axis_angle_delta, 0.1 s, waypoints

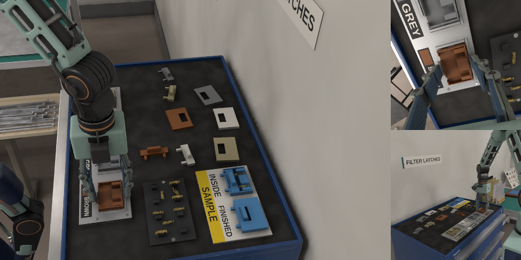R 400 -250 35, 0 -1 -100, 100 0 0, 58. Camera 454 -837 716, 15 73 -67, 98 -18 2

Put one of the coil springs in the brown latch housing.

position: 0.0 0.0 0.0; rotation: -0.44 0.82 -0.37 0.5
